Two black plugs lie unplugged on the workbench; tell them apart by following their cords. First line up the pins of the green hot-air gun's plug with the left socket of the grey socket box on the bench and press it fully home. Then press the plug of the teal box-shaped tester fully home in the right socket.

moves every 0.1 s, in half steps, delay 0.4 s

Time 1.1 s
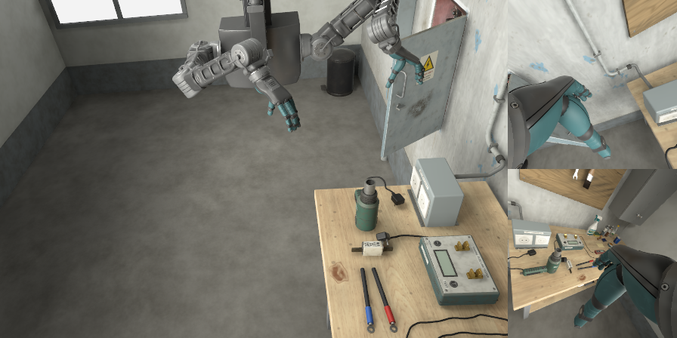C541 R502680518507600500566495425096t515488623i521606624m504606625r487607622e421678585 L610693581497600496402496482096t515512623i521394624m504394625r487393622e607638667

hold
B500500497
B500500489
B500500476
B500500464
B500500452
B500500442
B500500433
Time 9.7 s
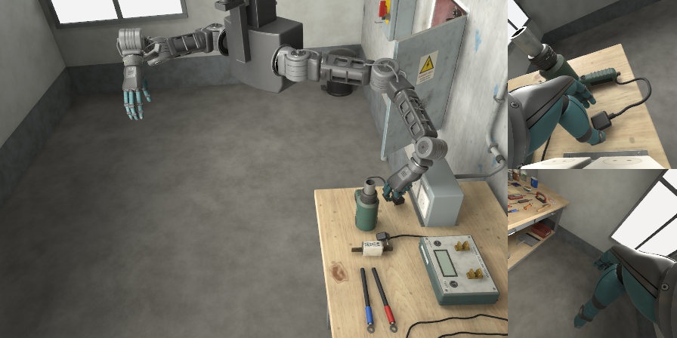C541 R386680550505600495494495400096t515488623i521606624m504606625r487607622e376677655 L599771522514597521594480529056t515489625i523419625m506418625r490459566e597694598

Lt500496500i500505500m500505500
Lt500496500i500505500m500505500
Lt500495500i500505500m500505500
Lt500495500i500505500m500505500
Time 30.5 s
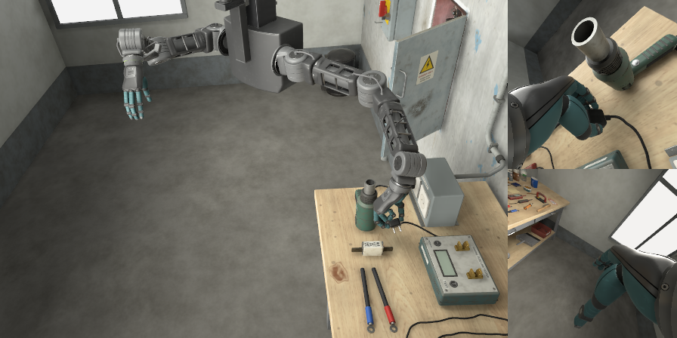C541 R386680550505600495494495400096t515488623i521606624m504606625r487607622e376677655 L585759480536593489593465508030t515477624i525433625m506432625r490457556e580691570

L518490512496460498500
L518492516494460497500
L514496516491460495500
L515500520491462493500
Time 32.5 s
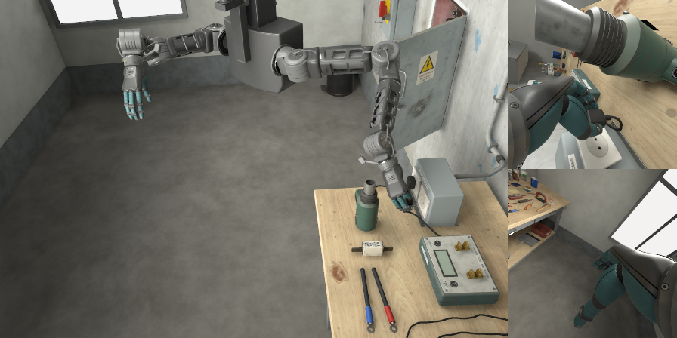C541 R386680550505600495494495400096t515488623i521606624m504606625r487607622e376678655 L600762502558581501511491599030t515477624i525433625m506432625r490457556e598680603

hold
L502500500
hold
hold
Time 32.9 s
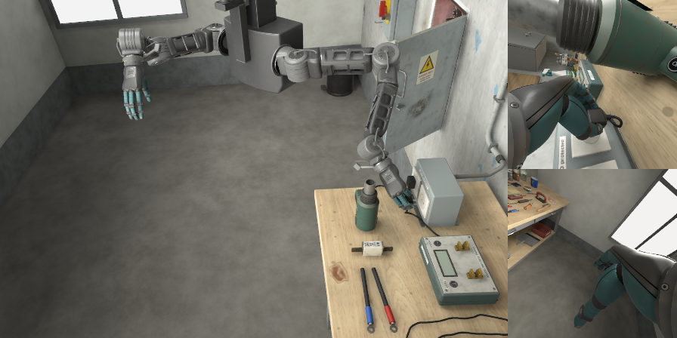C541 R386680550505600495494495400096t515488623i521606624m504606625r487607622e376677655 L602766506563577497500504600030t516477624i524433625m508432625r490457556e599683606

L502500500500498500500
L504500500502496502500
L506498499504492503500
L508498499504492502500
L510498497504494502500
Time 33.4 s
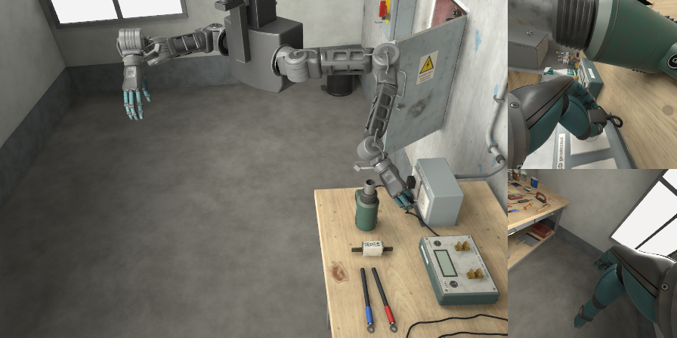C541 R386680550505600495494495400096t515488623i521606624m504606625r487607622e376677655 L602766507564577497499504600030t516477624i524433625m508432625r490457556e599684606

L512500499502496502500
L512498499
L512500501t505460484
L510500501
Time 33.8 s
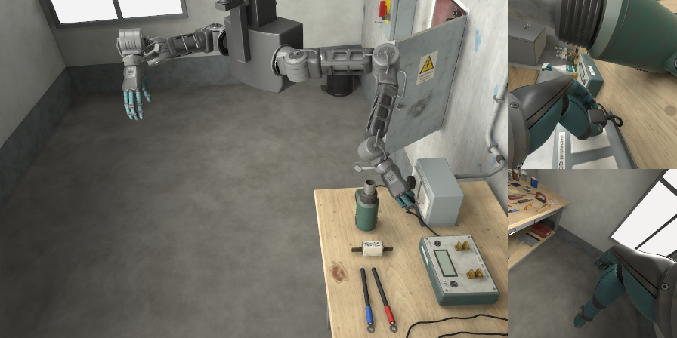C541 R386680550505600495494495400096t515488623i521606624m504606625r487607622e376677655 L604766507563578502494502600030t516477624i524433625m508432625r490457556e599683605

L510500501
L512498501
L514498500
L516500500
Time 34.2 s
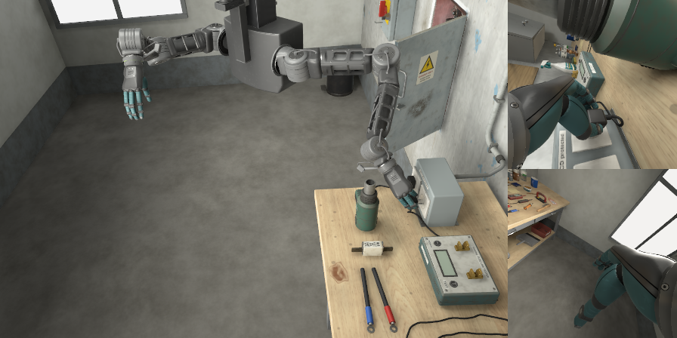C541 R386680550505600495494495400096t515488623i521606624m504606625r487607622e376677655 L606766506562578503493501600030t516477624i524433625m508432625r490457556e599683605

hold
hold
hold
L508502503t504455479i496524491m497522489
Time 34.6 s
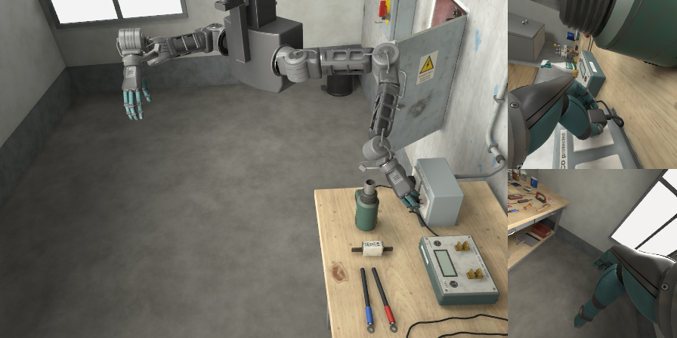C541 R386680550505600495494495400096t515488623i521606624m504606625r487607622e376677655 L607766506562578503493502600030t517477624i524433625m508432625r490457556e599683606

L514502502t504453477i496525490m497523488
L521500504m498524489
L525500503
L529500503
L531500504
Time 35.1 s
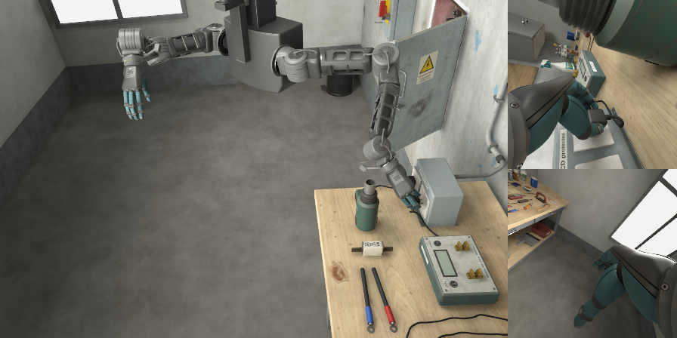C541 R386680550505600495494495400096t515488623i521606624m504606625r487607622e376677655 L608766506562579503493502600029t517477624i524433625m507432625r490457556e599683606

L529500503
L533500504
L537500504
L541498503
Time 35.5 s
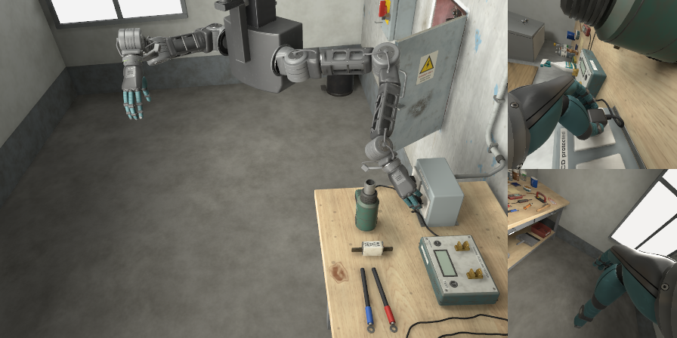C541 R386680550505600495494495400096t515488623i521606624m504606625r487607622e376677655 L609766506562579503493501600029t518477624i524433625m509433625r490457556e599683606

L545498505
L547498504
L549498506
L553498506
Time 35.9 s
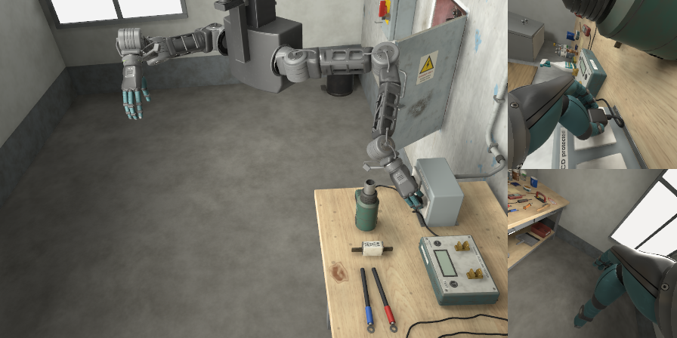C541 R385679550505600495494495400096t515488623i521606624m504606625r487607622e376677655 L610766506561579503494501600029t518478624i524434625m510433625r490457556e599682606

L555496507
L555496507
L557496507501494494500
L555496507
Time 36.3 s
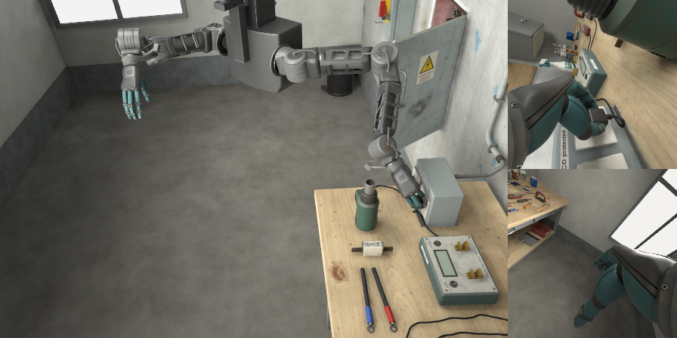C541 R385679550504600495494495400096t515488623i521606624m504606625r487607622e376677655 L611766506560580503495501600029t520478624i524434625m510434624r490457556e599682607

hold
L559496509
hold
hold
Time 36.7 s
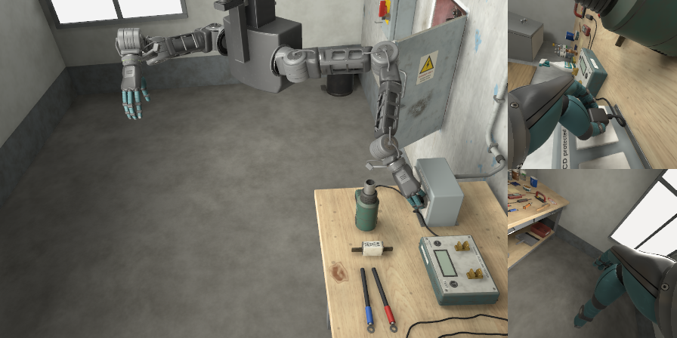C541 R385679550504600495494495400096t515488623i521606624m504606625r487607622e376678655 L612766506560580503495500600029t521478624i524434625m511434624r490457556e599681607

L558496509
L552494510
L548494510
L541496509
L535496510
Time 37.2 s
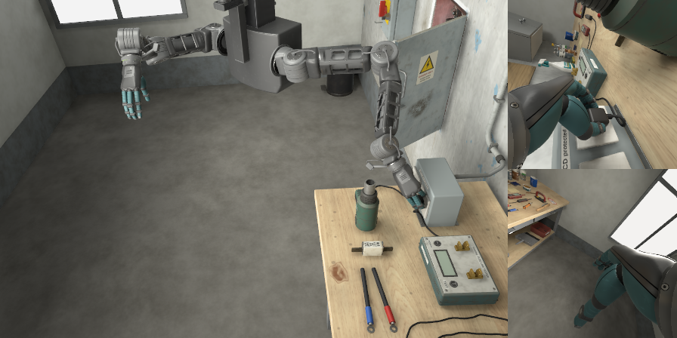C541 R385679550504600495494495400096t515488623i521606624m504606625r487607622e376677655 L612766506560580503495500600029t521478624i524434625m511434624r490457556e599681607

L531496508
L525496509
L521496508
L515496508
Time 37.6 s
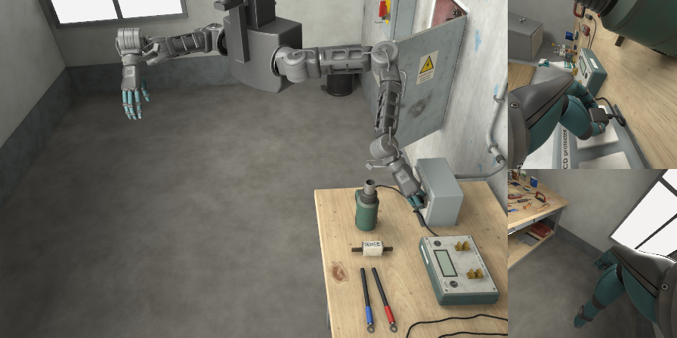C541 R385679550504600495494495400096t515488623i521606624m504606625r487607622e376678655 L612766506560580503495500600029t521478624i524434625m511434624r490457556e599681607

L511498507
L507498505
L500498504
L497498504
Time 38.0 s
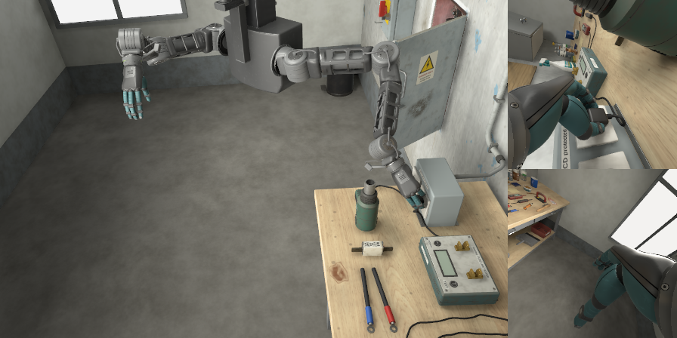C541 R386679550505600495494495400096t515488623i521606624m504606625r487607622e376677654 L612766506561579503494500600029t519478624i524434625m510433625r490457556e599681606

hold
hold
L500500502500500500500
hold
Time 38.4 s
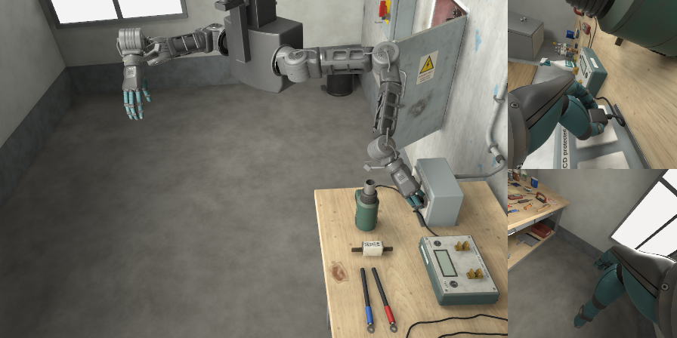C541 R386680550505600495494495400096t515488623i521606624m504606625r487607622e376677654 L611766506562578504493501600029t518477624i524433625m510433625r490457556e599682606

hold
hold
hold
L500500500500500500500
hold
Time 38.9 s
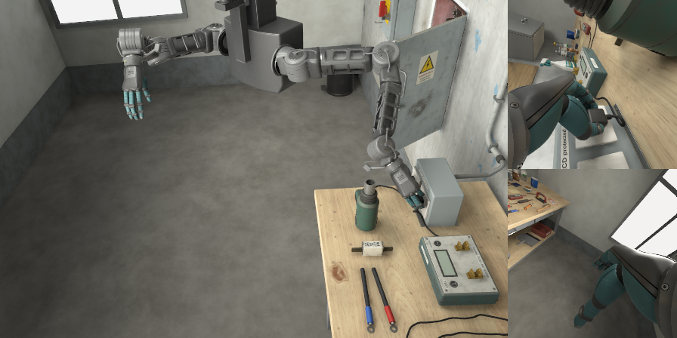C541 R386680550505600495494495400096t515488623i521606624m504606625r487607622e376677655 L611766506562578503493501600029t517478624i523434625m510433625r490457556e599682606

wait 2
Lt502469489i498515495m497514494
L498498502502498500500t500494499i500503499m499503499
L496498502t500502500i500498500m500499500
L496498502t500504500i500497500m501497500
Lt500507500i500493500m501494500r500501502
Lt499514499i500483499m499484499r500501505
Lt498509500i500486500r500501505
Lt498504500i500493500m498493500r500501506
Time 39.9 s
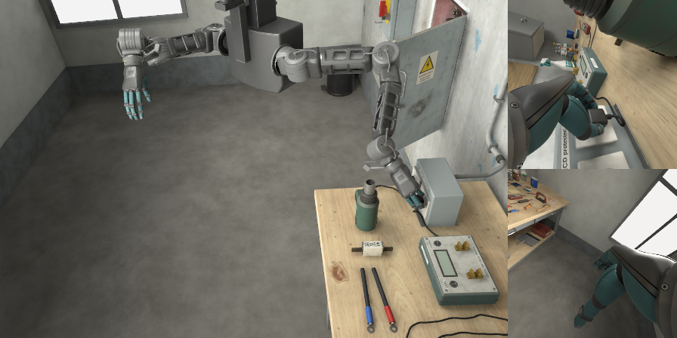C541 R386680550505600495494495400096t515488623i521606624m504606625r487607622e376678655 L611766506562578504493501600033t517479624i524432625m510431625r490457556e599682606

Lm497500500r500501505
Lt500499500i500501500r500501504
Lt500499500i500501500m499501500
hold
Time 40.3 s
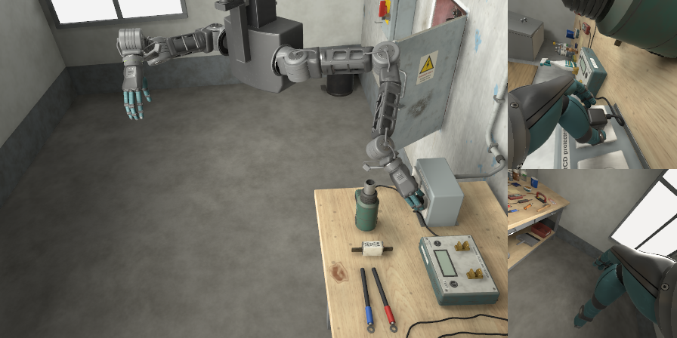C541 R386680550505600495494495400096t515488623i521606624m504606625r487607622e376677655 L611766507562578504493500600059t516491624i524416625m509416625r490458560e599682606

Lm499501501
hold
L498498500
L492492501
L482480498
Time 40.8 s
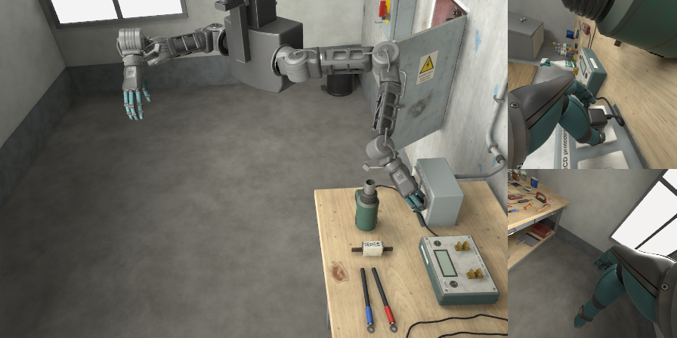C541 R386680550505600495494495400096t515488623i521606624m504606625r487607622e376677655 L610766507562578504493500600059t515490624i524416625m507416625r490460566e599682606

L465464496500500502500
L457448491503498506500
L452428484505496509500
L451414476508496513500e497494492
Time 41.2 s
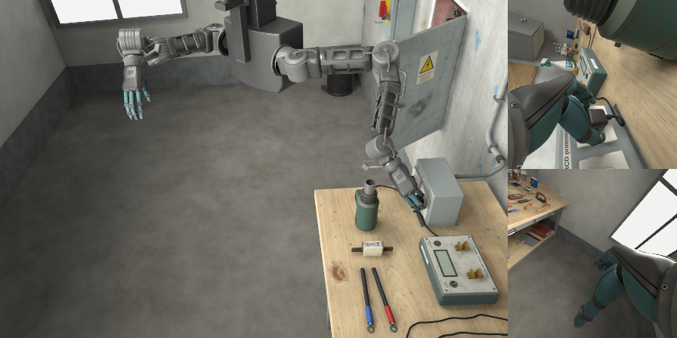C541 R386680550505600495494495400096t515488623i521606624m504606625r487607622e376677655 L609765507562578504493500600059t515490624i524416625m506417626r490460566e599681606

L449406474508496513500
L451406480505496511500
L450406486
L453414498500500500500
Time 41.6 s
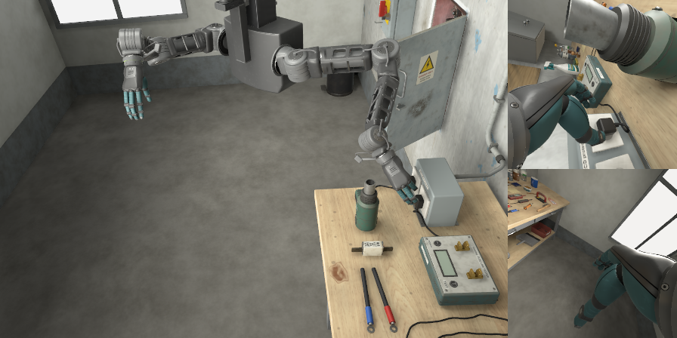C541 R386680550505600495494495400096t515488623i521606624m504606625r487607622e376677655 L601753504559581507491498600058t515490624i524416625m506417626r490460566e599679606

L461432515495504491500
L475452529492504485500e505492524
L481466530492504485500
L486476522495502489500
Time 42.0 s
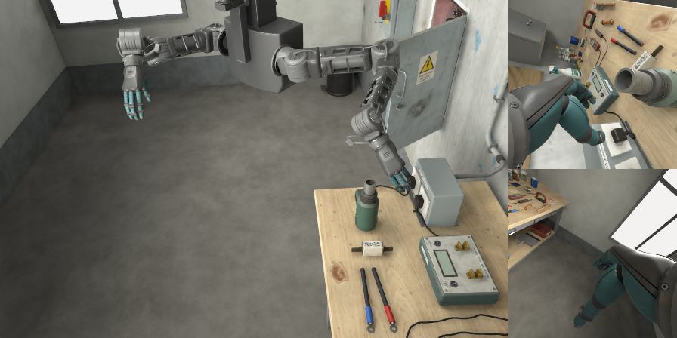C541 R386680550505600495494495400096t515488623i521606624m504606625r487607622e376678655 L591734501554584510490494599058t515490624i524416625m506417626r490460566e598678603

L493488511
L498496504
hold
hold
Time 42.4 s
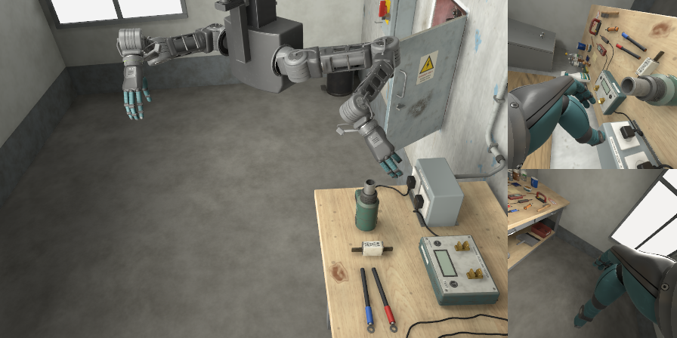C541 R386680550505600495494495400096t515488623i521606624m504606625r487607622e376678655 L586724506561579505492500600058t515490624i524416625m506417626r490460566e598676607

hold
hold
hold
hold
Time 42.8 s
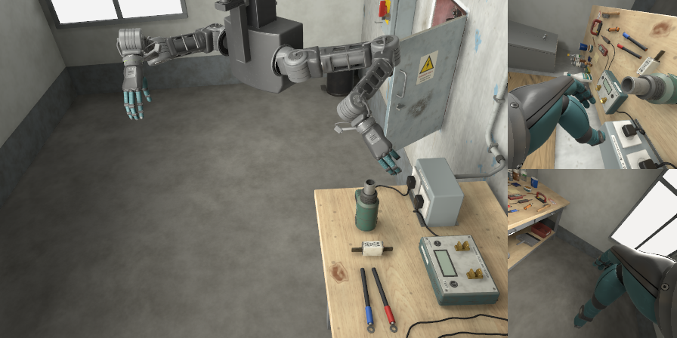C541 R386680550505600495494495400096t515488623i521606624m504606625r487607622e376678655 L585723507562578504492501600058t515490624i524416625m506417626r490460566e599676608

hold
hold
hold
hold
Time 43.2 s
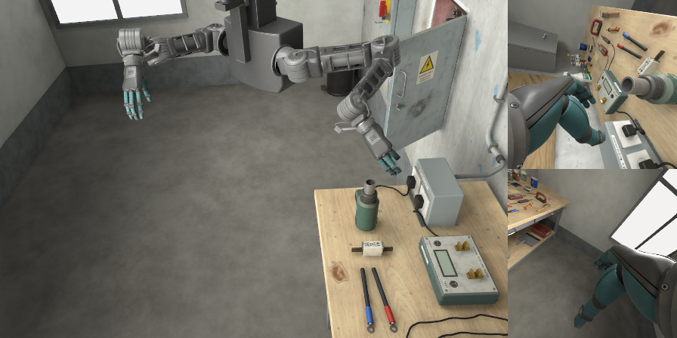C541 R386680550505600495494495400096t515488623i521606624m504606625r487607622e376678655 L585723507562578504492500600058t515490624i524416625m506417626r490460566e599676608

hold
hold
hold
hold
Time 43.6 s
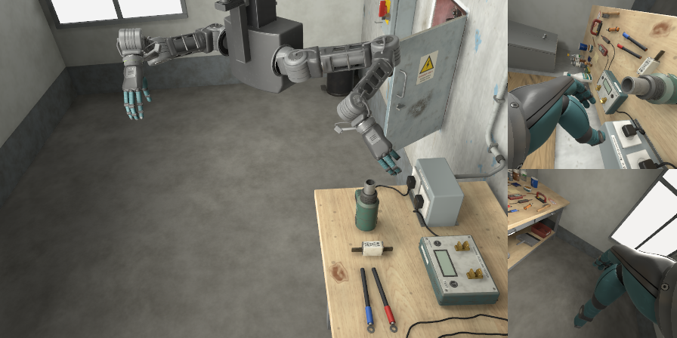C541 R386680550505600495494495400096t515488623i521606624m504606625r487607622e376678655 L585723507562578504492500600058t515490624i524416625m506417626r490460566e599676608

done
